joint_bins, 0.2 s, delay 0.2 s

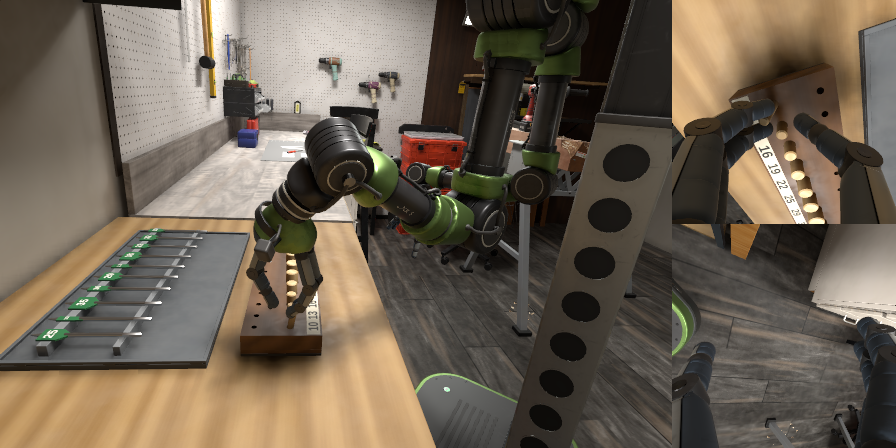R joints 5 -10 100 12 -106 19, 416 -230 691, 37 -5 -93, 84 -41 36, 126, tips 0 -75 146, 12 74 147, -12 74 147. L joints 73 -3 123 32 -93 135, 249 559 872, 0 0 -100, 95 30 0, 18, tips 0 18 146, 12 -17 146, -12 -17 147. Torso joints 594. Base. Camera -89 927 1177, 53 -78 -34, -81 -58 6

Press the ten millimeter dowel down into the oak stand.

128 128 128 128 128 128 255 128 128 128 128 128 128 128 128 128 128 128 128 128 128 128 34 128 128 128 128 128 128 128 128 128 128 128 128 128
